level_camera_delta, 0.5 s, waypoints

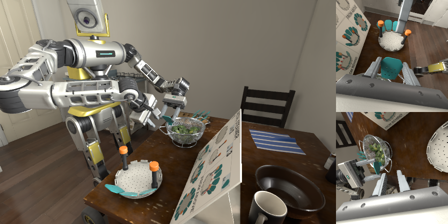R -56 276 597, 33 76 55, -39 64 -66, 28. L 0 301 690, -38 64 -67, -87 0 49, 57. Base. Camera 484, 0 37 93, 100 -1 0

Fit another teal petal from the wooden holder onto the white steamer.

R547515580499500499500 L497500495500502500495 B500500500
